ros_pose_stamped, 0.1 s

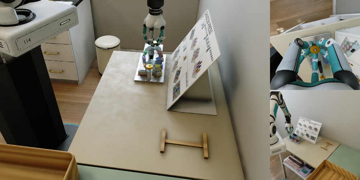R 382 498 870, 0 0 -100, 70 -71 -1, 26, tips 0 -20 146, 19 -7 146, 13 17 147, -12 17 147, -20 -5 147. Base. Camera 834 -488 1418, -39 68 -62, 87 49 -1
pose: {position: {x: 0.3820, y: 0.4979, z: 0.8697}, orientation: {x: -0.925, y: -0.380, z: 0.001, w: 0.002}}
gripper: {position: 0.0256}
thumb: {thumb_x: 0.0000, thumb_y: -0.0203, thumb_z: 0.1462}
index: {index_x: 0.0192, index_y: -0.0070, index_z: 0.1459}
middle: {middle_x: 0.0128, middle_y: 0.0170, middle_z: 0.1468}
ring: {ring_x: -0.0120, ring_y: 0.0170, ring_z: 0.1466}
little: {little_x: -0.0195, little_y: -0.0052, little_z: 0.1465}
base: {forward: 0.0000, left: 0.0000, turn_left: 0.000}

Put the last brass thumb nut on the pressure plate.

pose: {position: {x: 0.3818, y: 0.4983, z: 0.8686}, orientation: {x: -0.987, y: -0.162, z: 0.001, w: 0.002}}
gripper: {position: 0.0107}
thumb: {thumb_x: -0.0010, thumb_y: -0.0119, thumb_z: 0.1422}
index: {index_x: 0.0078, index_y: -0.0037, index_z: 0.1400}
middle: {middle_x: 0.0025, middle_y: 0.0063, middle_z: 0.1396}
ring: {ring_x: -0.0040, ring_y: 0.0060, ring_z: 0.1396}
little: {little_x: -0.0055, little_y: -0.0021, little_z: 0.1395}
base: {forward: 0.0000, left: -0.0001, turn_left: 0.000}
